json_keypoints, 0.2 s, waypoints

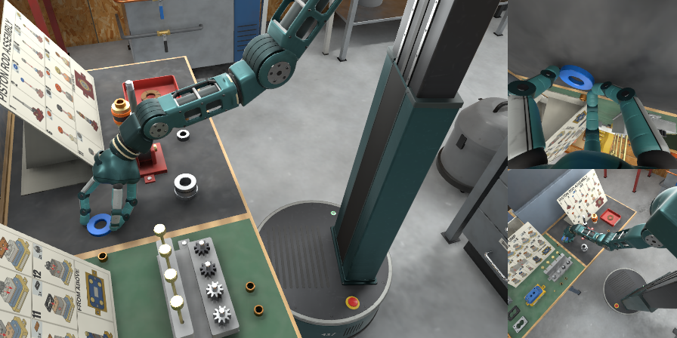R 587 291 867, 12 56 -82, -98 22 1, 36, tips 0 -64 154, 7 4 151, -7 4 152. Camera 340 833 1609, -6 -68 -73, -100 4 4
{"arm": {"points": [572.8, 223.7, 964.8, 614.5, 285.2, 866.4, 559.4, 297.6, 867.1], "thumb": [0.0, -63.9, 154.3], "index": [6.8, 3.9, 151.5], "middle": [-6.8, 3.9, 151.6]}}

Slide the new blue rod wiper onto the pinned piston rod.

{"arm": {"points": [573.1, 223.8, 963.9, 607.2, 287.0, 865.6, 566.8, 296.0, 866.1], "thumb": [0.0, -61.0, 154.6], "index": [6.0, 4.0, 151.6], "middle": [-5.0, 3.0, 150.7]}}
